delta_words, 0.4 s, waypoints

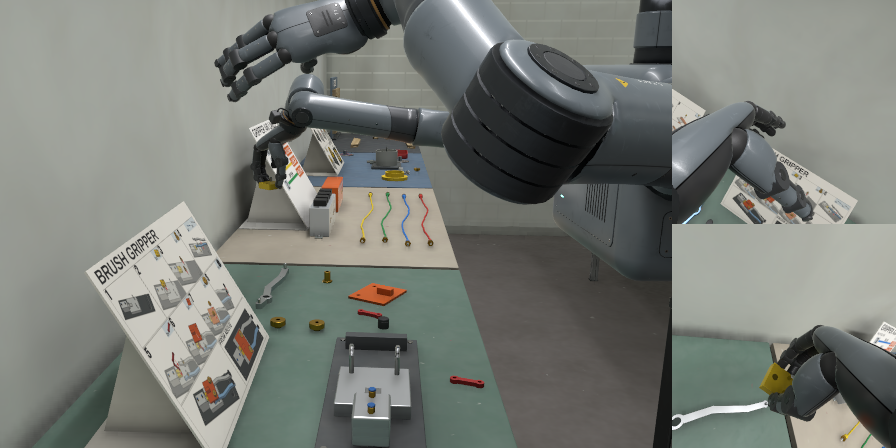R -147 256 1481, 1 100 0, -73 1 69, 33, tips 17 22 123, 26 71 124, 6 71 124, -13 42 57. L -84 3 855, -48 55 68, 80 -4 60, 96, tips 17 13 122, 29 -106 123, 6 -107 125, -18 -107 121. Base. Camera 505, 0 23 97, 100 0 0

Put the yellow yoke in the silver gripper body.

R left 4 down 2 tipaway 0 close 14t502518495i499491498m500491497r500499500 L left 5 down 2 tipaway 0 B500500501
